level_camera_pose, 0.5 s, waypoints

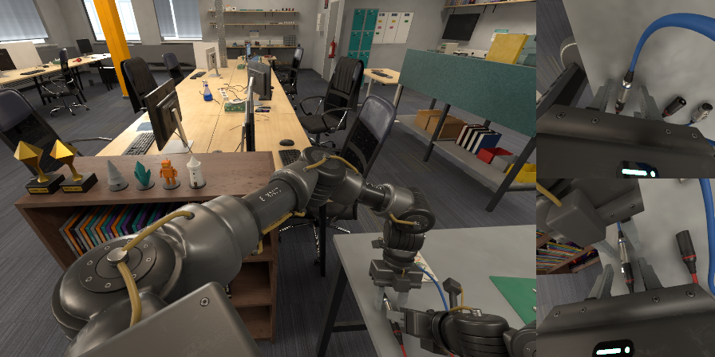R 325 598 301, -13 80 59, 97 22 -8, 45. L 321 626 347, -2 95 -31, 100 0 -8, 45. Base. Camera 642, 0 55 84, 100 0 0
R581649325487580559597522492045 L580656337498595469600500492045 B500500500

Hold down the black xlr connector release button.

L580656337498595469600500492000
